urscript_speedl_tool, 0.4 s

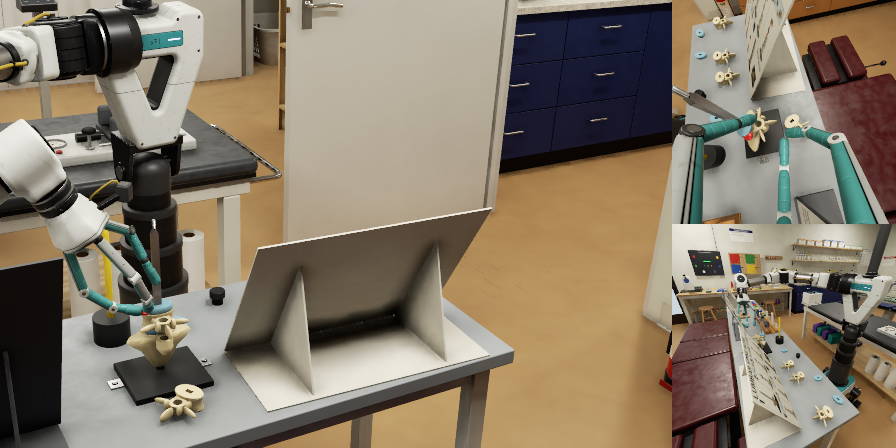R -263 669 1208, 47 86 20, -16 31 -94, 34, tips 0 -53 199, 8 4 200, -7 5 199. Base. Camera 849, 1 40 92, 100 -4 0

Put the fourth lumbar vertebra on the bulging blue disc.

speedl(in_tool([0.099, 0.010, 0.078, -0.10, -0.14, 1.21]), a=5)
rq_move(205)
set_thumb([0.000, 0.000, 0.000])
set_index([0.000, 0.000, 0.000])
set_middle([0.000, 0.000, 0.000])
set_base([0.000, 0.000, 0.000])
